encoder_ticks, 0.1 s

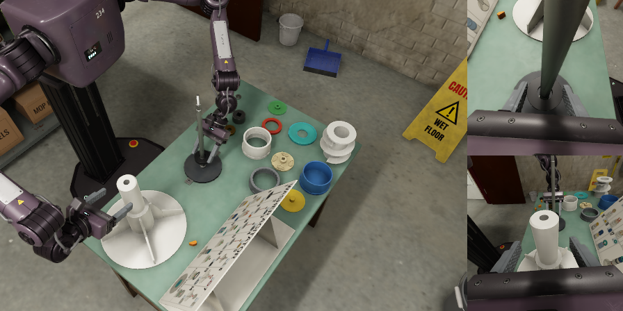R joints 118 75 -138 79 -61 75 -169, 443 -361 976, 0 91 -42, 100 0 0, 81. L joints 77 34 -113 84 -25 24 50, 489 3 776, -7 -71 -71, -100 9 0, 58. Torso joints 699. Base. Camera 954 -664 1915, -26 52 -82, 88 48 2
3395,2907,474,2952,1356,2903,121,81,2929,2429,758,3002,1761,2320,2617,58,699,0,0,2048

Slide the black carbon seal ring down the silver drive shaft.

3395,2906,474,2952,1356,2903,121,81,2913,2419,756,2981,1769,2321,2609,52,699,0,0,2048
